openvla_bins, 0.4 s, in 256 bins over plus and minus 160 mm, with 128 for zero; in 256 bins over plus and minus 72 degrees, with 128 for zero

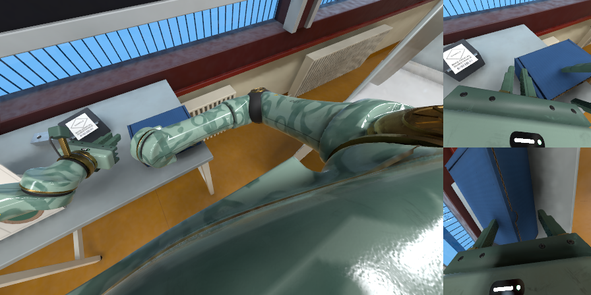R -199 -6 523, -26 -3 97, 38 92 13, 84. L -346 -32 470, -2 -53 85, 98 16 12, 14. Base. Camera 1386, 0 -49 -87

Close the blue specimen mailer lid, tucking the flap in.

128 133 136 128 128 128 195 107 123 132 126 103 137 50 128 128 128
